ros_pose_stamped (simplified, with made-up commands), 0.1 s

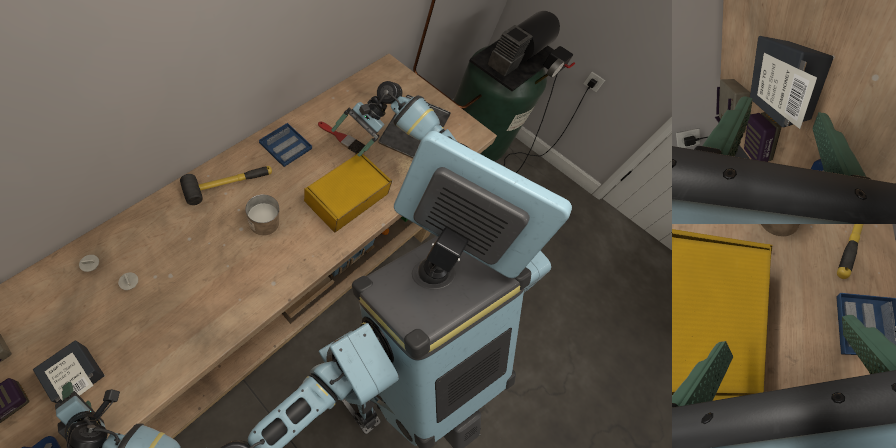R 682 -159 1061, 1 68 -73, 89 33 32, 110. L 348 849 1022, 76 13 -64, -63 -11 -77, 62. Base. Camera -101 487 2234, 39 -32 -86, -53 -84 7
right_pose: {position: {x: 0.6821, y: -0.1589, z: 1.0609}, orientation: {x: -0.485, y: -0.795, z: -0.313, w: 0.187}}
right_gripper: {position: 0.1100}
left_pose: {position: {x: 0.3479, y: 0.8490, z: 1.0224}, orientation: {x: -0.693, y: 0.584, z: -0.273, w: 0.323}}
left_gripper: {position: 0.0619}
base: {forward: 0.0000, left: 0.0000, turn_left: 0.000}

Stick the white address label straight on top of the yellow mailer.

right_pose: {position: {x: 0.6821, y: -0.1590, z: 1.0611}, orientation: {x: -0.485, y: -0.795, z: -0.313, w: 0.187}}
left_pose: {position: {x: 0.3560, y: 0.8537, z: 1.0099}, orientation: {x: -0.694, y: 0.583, z: -0.272, w: 0.324}}
base: {forward: 0.0000, left: -0.0001, turn_left: 0.000}
